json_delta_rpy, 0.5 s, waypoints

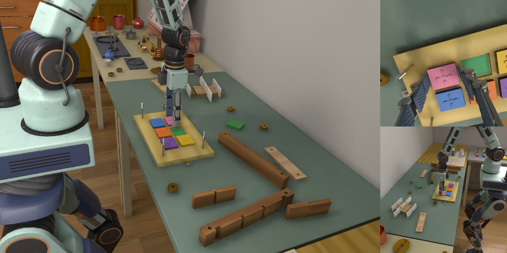R 390 178 37, 0 0 -100, 0 -100 0, 59. Base. Camera 58 -701 564, 36 78 -51, 92 -38 6

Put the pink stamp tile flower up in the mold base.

{"arm": {"position": {"x": -0.3, "y": -1.0, "z": 14.8}, "rotation": {"roll": -0.1, "pitch": 0.1, "yaw": 0.0}, "grip": 0.44}, "base": {"forward": 0.0, "left": -0.1, "turn_left": 0.0}}
